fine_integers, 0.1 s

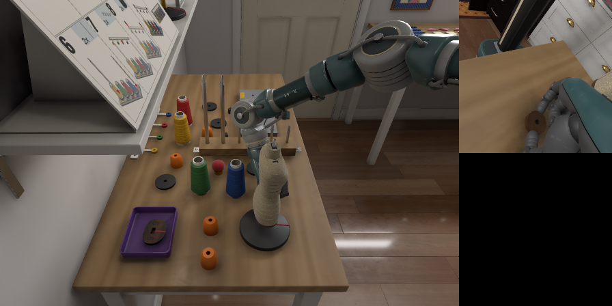R 457 -420 7, 0 -2 -100, -61 79 -1, 16, tips 17 26 106, 17 68 107, 6 45 64, -10 42 57, -22 41 52. Base. Camera 475 139 591, 13 -76 -63, -99 -16 -1
45713,-41967,686,10168,-29620,276,1572,1707,2585,10601,1714,6829,10720,603,4486,6445,-1023,4187,5708,-2167,4130,5213,0,0,0

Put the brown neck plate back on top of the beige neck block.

45695,-41972,834,10166,-29615,276,29,1750,2781,10565,1754,6474,10614,604,4495,6447,-1033,4209,5677,-2105,4052,5293,-15,-12,2
